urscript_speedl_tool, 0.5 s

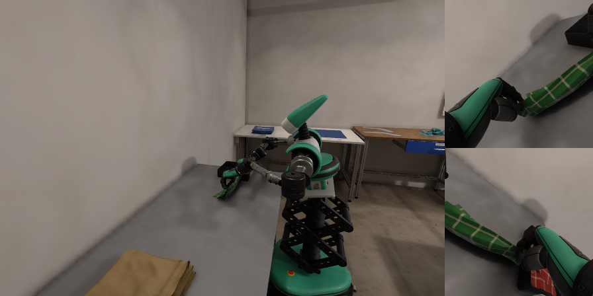R 113 601 1387, -17 98 7, -89 -18 41, 0, tips 14 48 120, 19 59 125, 4 57 124, -12 53 122, -28 55 109. L 23 592 1188, -18 98 8, 88 20 -43, 0, tips 18 -49 121, 20 -61 127, 4 -53 124, -13 -50 122, -27 -52 110. Base. Camera 681, 0 29 96, 100 1 0

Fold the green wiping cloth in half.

speedl(in_tool([0.002, -0.027, 0.015, 0.01, 0.00, -0.02]), a=5) # right
rq_move(255) # right
set_thumb([0.000, 0.000, 0.000]) # right
set_index([0.000, 0.000, 0.000]) # right
set_middle([0.000, 0.000, 0.000]) # right
set_ring([0.000, 0.000, 0.000]) # right
set_little([0.000, 0.000, 0.000]) # right
speedl(in_tool([-0.004, 0.032, 0.023, 0.00, 0.00, 0.00]), a=5) # left
rq_move(255) # left
set_thumb([0.000, 0.000, 0.000]) # left
set_index([0.000, 0.000, 0.000]) # left
set_middle([0.000, 0.000, 0.000]) # left
set_ring([0.000, 0.000, 0.000]) # left
set_little([0.000, 0.000, 0.000]) # left
set_base([0.000, 0.000, 0.000])
